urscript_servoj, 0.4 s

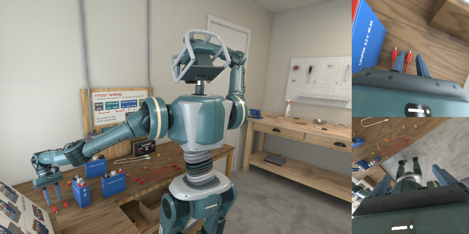R joints 159 21 -114 80 -30 107 -126, 337 -103 638, 0 0 -100, 0 -100 0, 110. L joints 11 64 -11 48 66 -102 172, 234 635 61, -43 -21 -88, -43 90 -1, 31. Torso joints 492. Base. Camera -692 454 654, 88 -42 -22, -42 -91 3
servoj([2.7684, 0.3741, -1.9962, 1.4036, -0.5185, 1.8762, -2.1922]) # right
rq_move(0) # right
servoj([0.1853, 1.1151, -0.1950, 0.8463, 1.1590, -1.7836, 3.0010]) # left
rq_move(184) # left
set_torso([0.492])
set_base([0.000, 0.000, 0.0000])

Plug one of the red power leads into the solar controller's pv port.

servoj([2.7673, 0.3730, -1.9964, 1.4019, -0.5187, 1.8767, -2.1928]) # right
servoj([0.2333, 1.0890, -0.2215, 0.7952, 1.1266, -1.7723, 2.9814]) # left
set_base([0.000, 0.000, 0.0001])
